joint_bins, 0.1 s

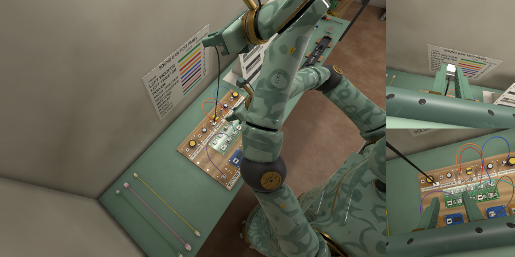R joints 121 5 -76 86 116 -118 109, 567 52 289, 49 9 -87, 18 -98 0, 44. L joints 142 3 -64 47 94 -121 -95, 658 95 583, 83 14 -54, 16 -99 0, 17. Torso joints 198. Base. Camera 357 392 869, 40 -28 -87, -66 -75 -6

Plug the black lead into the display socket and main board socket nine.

128 128 128 128 128 128 128 101 128 128 128 128 128 128 128 0 128 128 128 128
